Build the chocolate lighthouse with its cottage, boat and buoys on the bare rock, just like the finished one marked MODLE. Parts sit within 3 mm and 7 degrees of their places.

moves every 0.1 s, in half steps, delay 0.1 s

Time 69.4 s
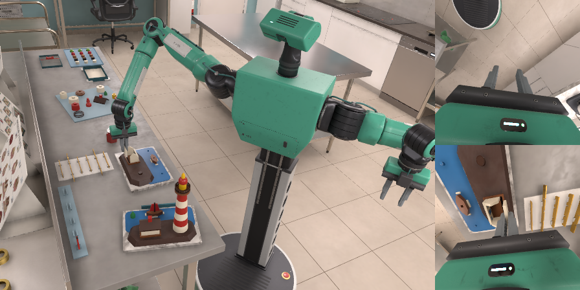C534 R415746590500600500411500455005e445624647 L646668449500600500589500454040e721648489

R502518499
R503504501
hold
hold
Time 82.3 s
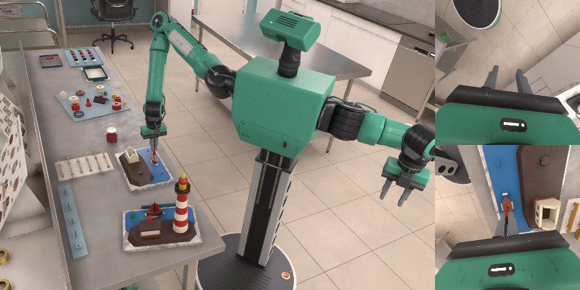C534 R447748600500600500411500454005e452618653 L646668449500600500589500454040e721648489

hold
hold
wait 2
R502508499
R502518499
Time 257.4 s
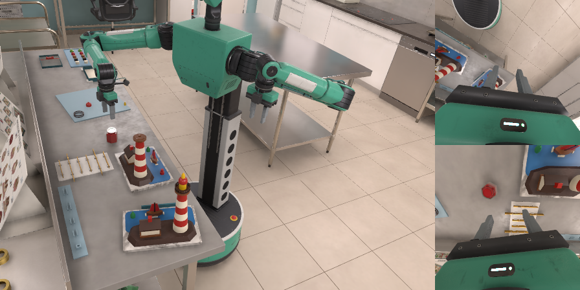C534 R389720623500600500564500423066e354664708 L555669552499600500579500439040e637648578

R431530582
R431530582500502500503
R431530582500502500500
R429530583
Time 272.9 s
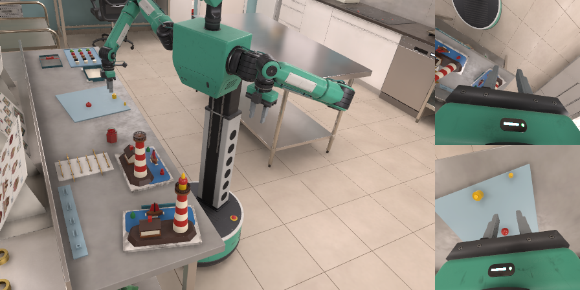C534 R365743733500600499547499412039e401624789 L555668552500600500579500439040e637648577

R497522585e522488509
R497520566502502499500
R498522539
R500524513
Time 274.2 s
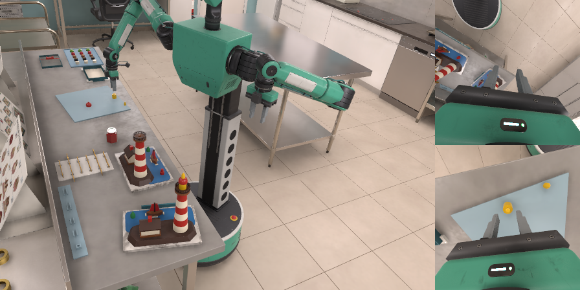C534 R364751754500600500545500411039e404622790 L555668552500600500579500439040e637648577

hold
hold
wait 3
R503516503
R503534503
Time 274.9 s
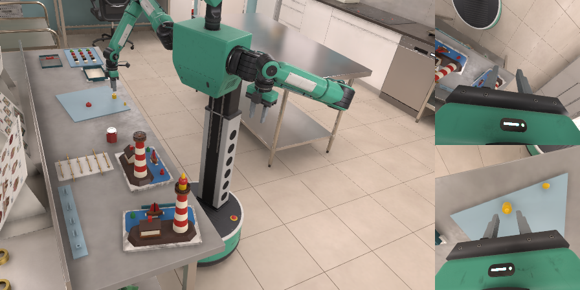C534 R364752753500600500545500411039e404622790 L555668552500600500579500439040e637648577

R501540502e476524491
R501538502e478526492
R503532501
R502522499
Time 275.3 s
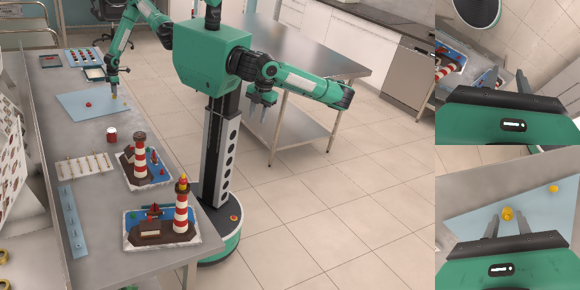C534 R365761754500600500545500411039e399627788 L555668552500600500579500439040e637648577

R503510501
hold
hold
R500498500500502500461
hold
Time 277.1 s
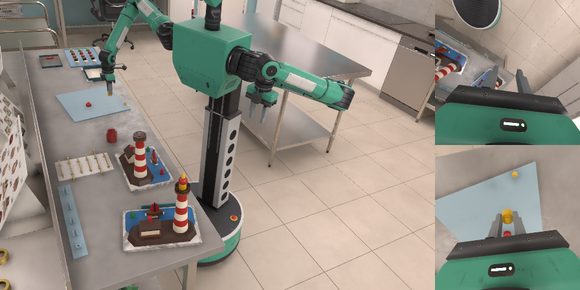C534 R364746730500600500548500412024e398627788 L555668552500600500579500439040e636649577

R506460399
R509464400500496500500
R511468399500496500500
R513470401500496500500
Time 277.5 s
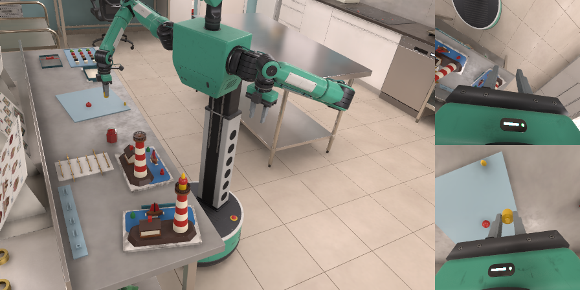C534 R365738707500600500550500413024e389634783 L555668552500600500579500439040e636648577

R519470399500496500500
R524470401500496500500
R526470401498496501500
R531470403498496501500
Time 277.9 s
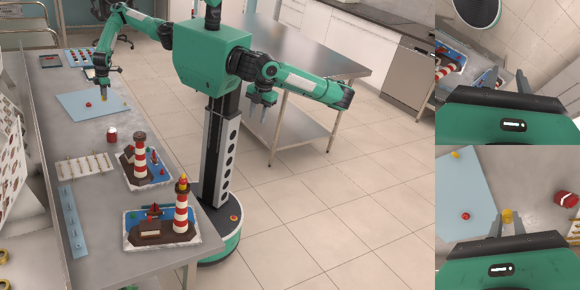C534 R369732684500600500552501415024e377643772 L555668552500600500579500439040e637648577

R535470404499496498500
R537470403499496498500
R538472405498496501500
R540470404498496501500e455528397
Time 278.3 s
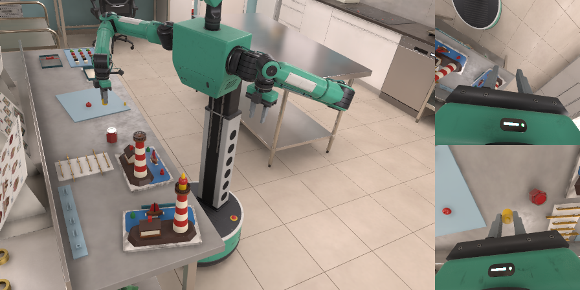C534 R376726663500600500555500416024e365652755 L555668552500600500579500439040e637648578

R540470404500496500500e459524389
R540468404500496500500
R541470408500496500500
R543472409500496500500
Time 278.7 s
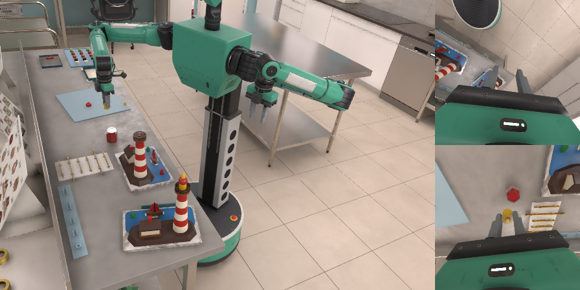C534 R384719641500600500557500418024e356659732 L555668552500600500579500439040e637648578

R545470409498496501500
R548470412498496501500
R553470413
R558470415500496500500e507496384
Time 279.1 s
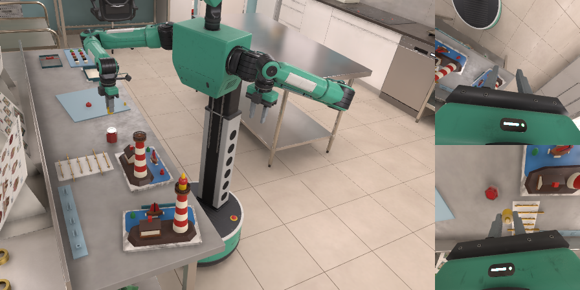C534 R394713621500600500560500420024e354662706 L555669552500600500579500439040e637648578

R561470416
R561472418497496499500
R564472421497496499500
R566470421500496500500
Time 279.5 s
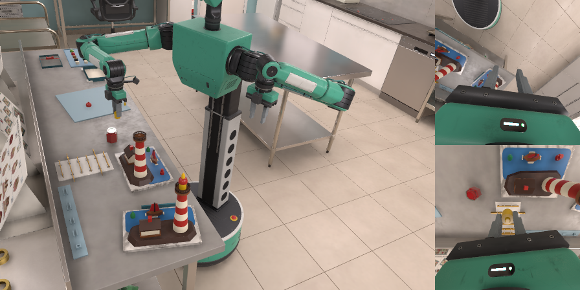C534 R407707601500600500562500422024e357662682 L555669552500600500579500439040e637648578

R564470421500496500500
R565474423498496501500
R566476425498496501500
R569480428497496499500
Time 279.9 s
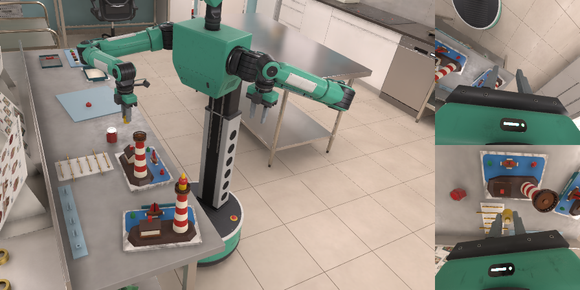C534 R421701583500600500564500423024e365659659 L555669552500600500579500439040e637648578

R567488435497496499500
R554494448
R540500463498498501500
R521510482
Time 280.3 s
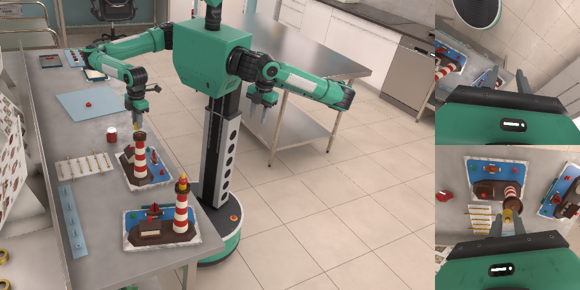C534 R434699569500600500566500425024e376657642 L555669552500600500579500439040e637648578

R508518497
R501514504
hold
hold
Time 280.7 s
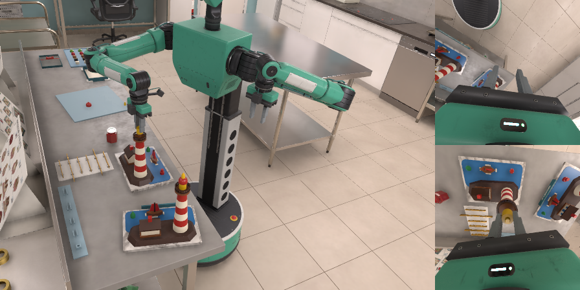C534 R436703568500600499566500425024e379659639 L555668552500600500579500439040e637648578

hold
hold
hold
R497496505
R496496506
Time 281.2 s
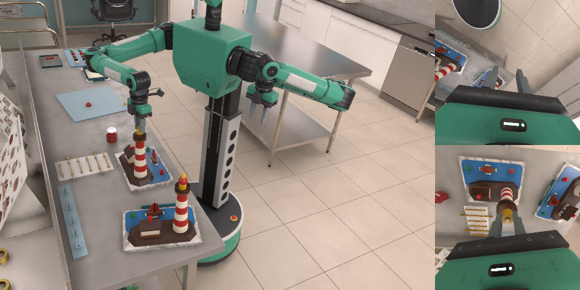C534 R436702568500600499566500425024e379659639 L555669552499600500579500439040e637648578

hold
hold
R501498502
hold
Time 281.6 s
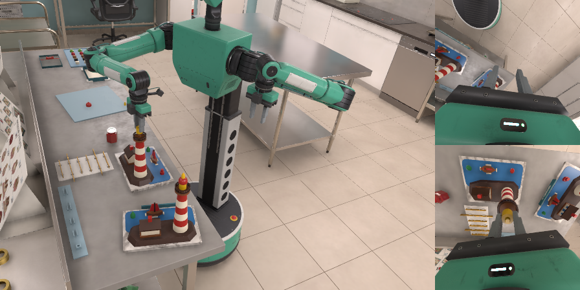C534 R436702568500600499566500425024e379658640 L555669552500600500579500439040e637648578

hold
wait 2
R499506504502500499500
R499514504
R499516504
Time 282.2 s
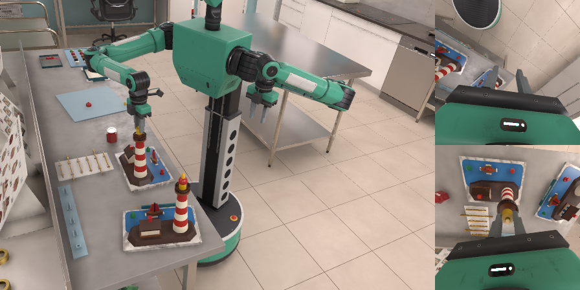C534 R436703568500600500566500425024e379659639 L555669552500600500579500439040e637648578

R499514504
R499514504
R501512504
R501506502
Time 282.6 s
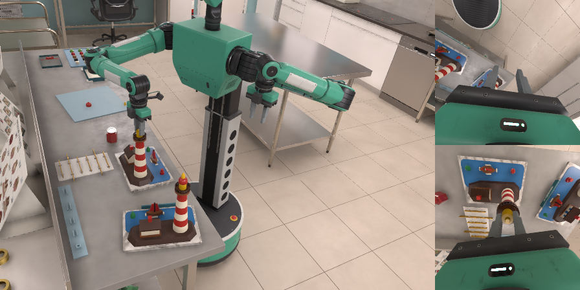C534 R436707568500600500566500425024e379661640 L555669552500600500579500439040e637648578

hold
hold
hold
R499504504500500500513
hold
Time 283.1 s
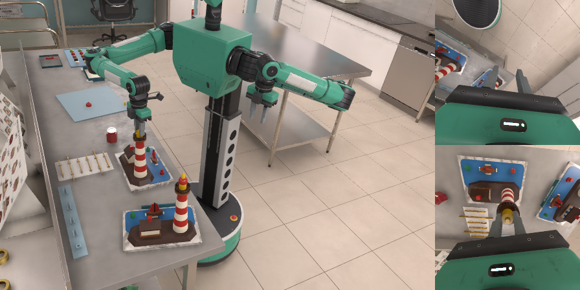C534 R436707568500600501566500425024e379661640 L555669552500600500579500439040e637648578

hold
R501496502
hold
hold
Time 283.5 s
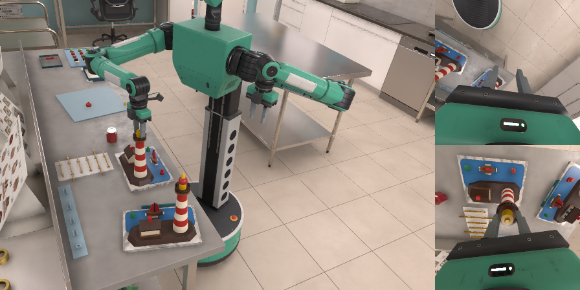C534 R436708568500600501566501425037e379661640 L555669552500600500579500439040e637648578

hold
hold
R499476504
R498454507
R491448518
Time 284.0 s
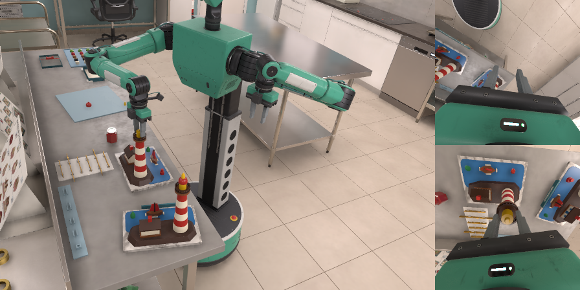C534 R436706568500600501566501425037e379660640 L555669552500600500579500439040e637648578

R479458532
R463476554500502500500
R451500573500504500500
R443516587500504500500
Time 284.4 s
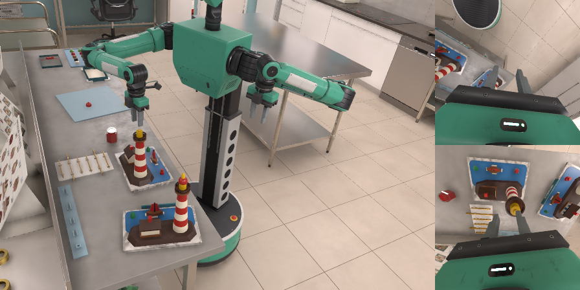C534 R432697574500600500566500425037e374656645 L555669552499600500579501439040e637648578

R439526590500504500503
R441530589500504500500
R443530589502504499500
R441530589502506499500
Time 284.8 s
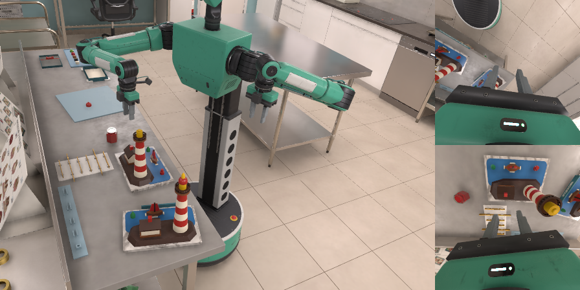C534 R419702593500600500564500423040e362659664 L555668552500600500579500439040e637648578

R441530589
R442530591500504500500
R441528589500504500503
R441528589500504500500
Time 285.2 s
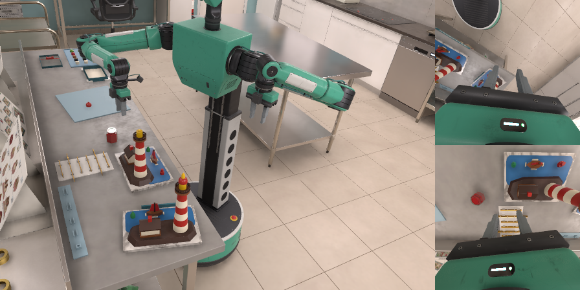C534 R407709613500600500561500421040e355662689 L555669552499600500579500439040e637648578

R441530589502504499500
R443530589503504501500
R443530587501504502500
R441530587500504500500
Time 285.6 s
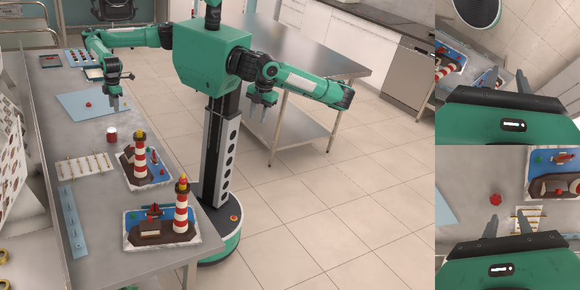C534 R394716632500600500558500419043e354662715 L555668552499600500579500439040e637648578

R443530589500504500500
R443530589500506500500
R443528589500506500503
R443528587
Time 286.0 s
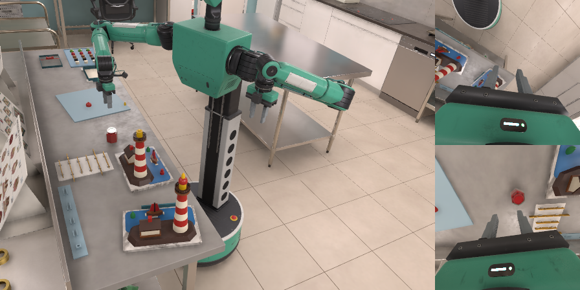C534 R381723651500600500555500417043e359658740 L555668552500600500579500439040e637648578

R441530587501504502500
R441530587
R443528587500504500500
R445530586500506500500
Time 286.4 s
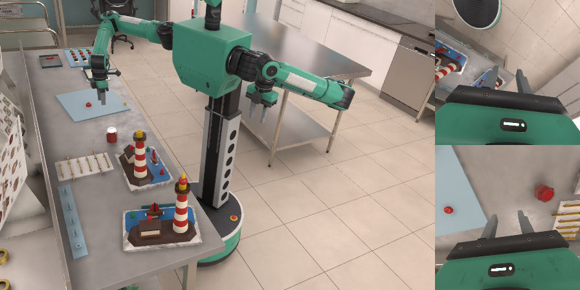C534 R369729670500600500553500415046e368650759 L555668552500600500579500439040e637648578

R443530589
R443530589500504500500e534476545
R443530587500504500500
R443528587500504500500
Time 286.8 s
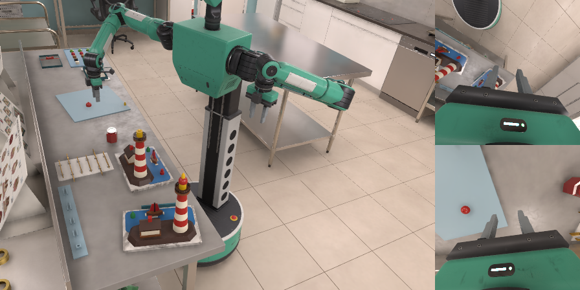C534 R356736690500600500550500414046e376643771 L555668552500600500579500439040e637648578

R443530589502506499500
R445530586
R445530586501504502500
R448528579501504502500
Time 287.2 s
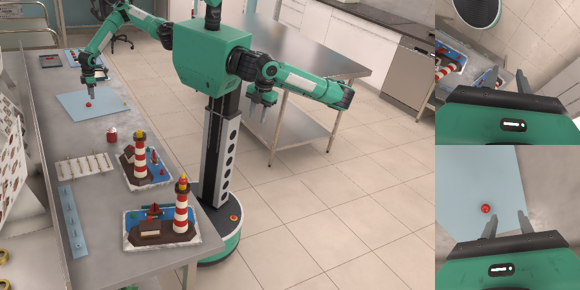C534 R343743709501600500547500412046e381639776 L555668552500600500579500439040e637648578

R458526565
R475526540500502500500
R492526515
R501516502
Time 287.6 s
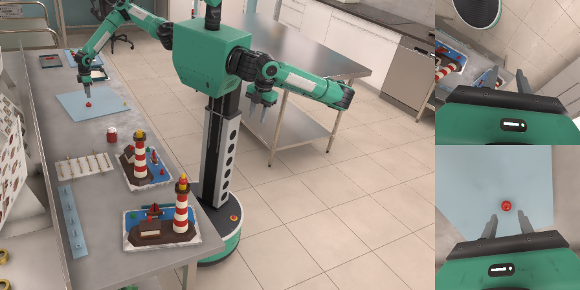C534 R334749723501600500545500411046e382638777 L555668552500600500579500439040e637648578

hold
hold
hold
hold
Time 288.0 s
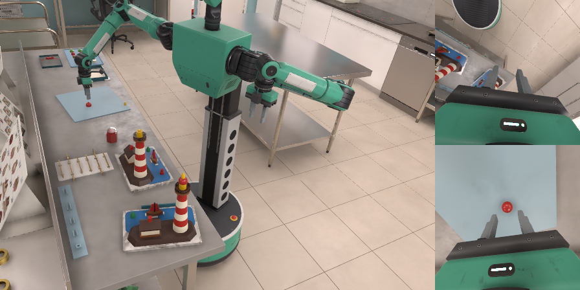C534 R334752723500600500545500411046e381639776 L555668552500600500579500439040e637648577

hold
R504498499
R506498498
hold
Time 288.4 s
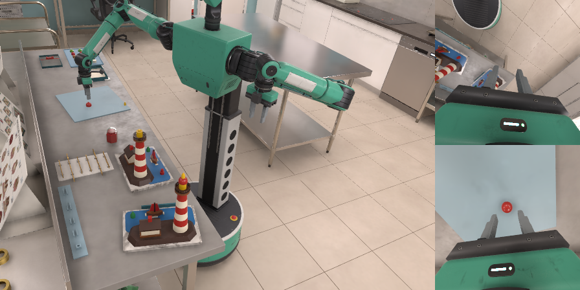C534 R334751723500600500545500411046e381639776 L555668552500600500579500439040e637648578

hold
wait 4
R501520502
R499540503499500503500
R499550503
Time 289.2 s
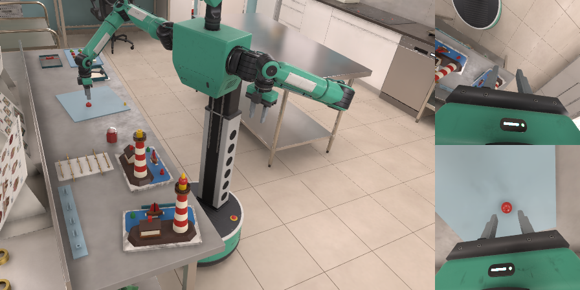C534 R335753723500600500545500411046e381639776 L555668552500600500579500439040e637648578

R501548502
R501538502
R503526501500500500500
R503514501
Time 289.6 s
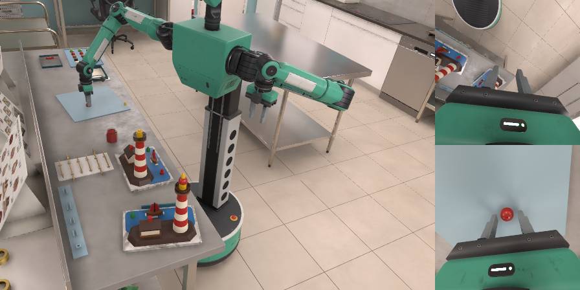C534 R334764723499600500545500411046e377643772 L555668552500600500579500439040e637648578

hold
hold
R503496501500500500460
R503498501500500500460
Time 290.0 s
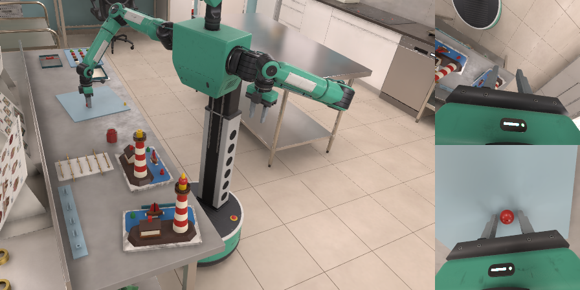C534 R334766723499600500545500411046e376644771 L555668552500600500579500439040e637648578

R502498499500500500469
hold
hold
R501498502
hold
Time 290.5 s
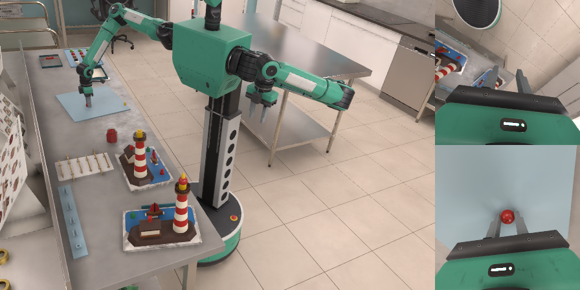C534 R334765723500600500545500411030e376644771 L555668552500600500579500439040e637648578

hold
hold
R502476499
R506454494
R520448477e517488520
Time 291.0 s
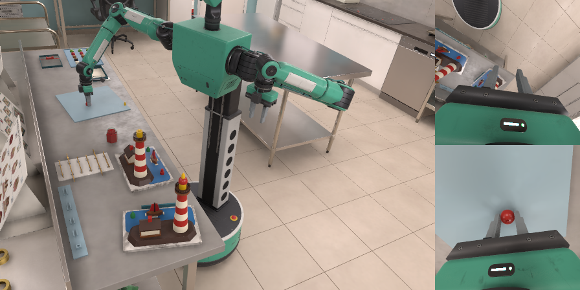C534 R334762722500600500545500411030e377643771 L554668552500600500579500439040e637648578

R533448455500498500500e513496515
R544446437500496500500
R551444426500496500500
R556446422500496500500
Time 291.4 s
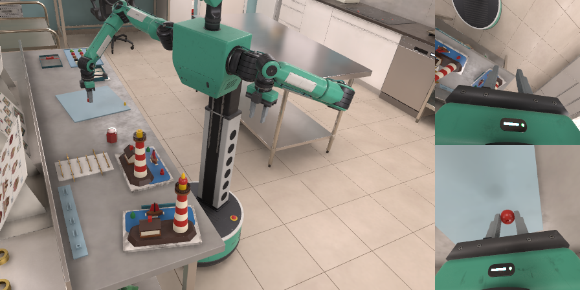C534 R342751711499600500547500412030e380641775 L555668552500600500579500439040e637649577

R555450420
R557454418499496498500
R559456417499494498500
R560462414
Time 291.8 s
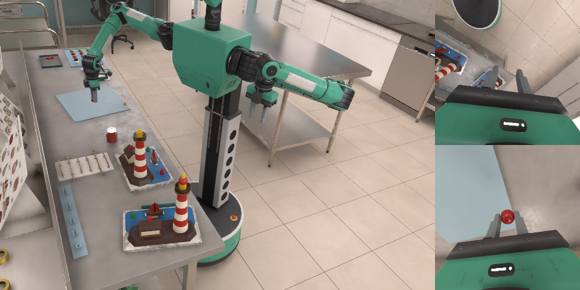C534 R354740693500600500550500413030e377643772 L555668552500600500579500439040e637649577

R560464414498496501500
R560464414
R560464414500496500500
R560464414500494500500
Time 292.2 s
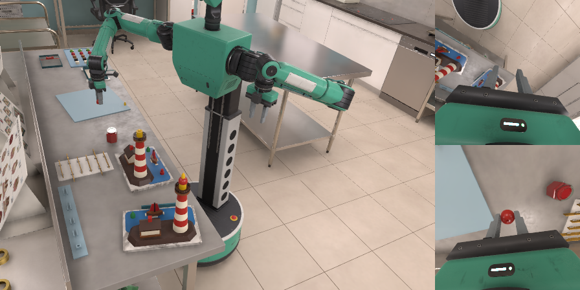C534 R366733673499600500552500414030e370649763 L555668552500600500579500439040e637649577

R561464416e458530419
R560464414500496500500e457526411
R558464415500496500500e461526403
R561466416499496498500e466524400
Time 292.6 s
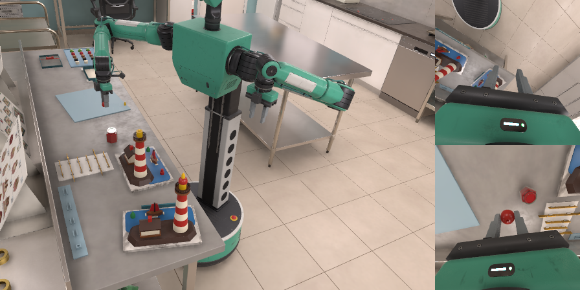C534 R379725654499600500555501416030e361656746 L555668552500600500579500439040e637649578

R561466416499494498500
R560464414
R558464415498496501500
R559464417498496501500
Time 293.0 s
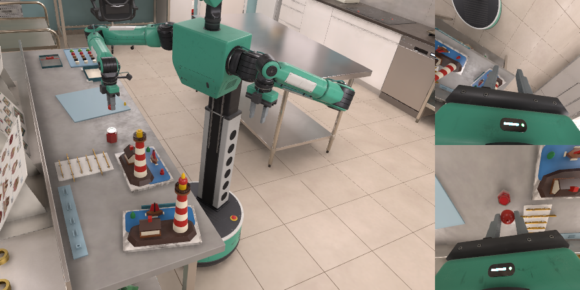C534 R392717635500600500557500418030e354661722 L555668552500600500579500439040e637649578

R561464416500496500500
R560464414500496500500
R560464414500496500500e512492380
R560464414500494500500
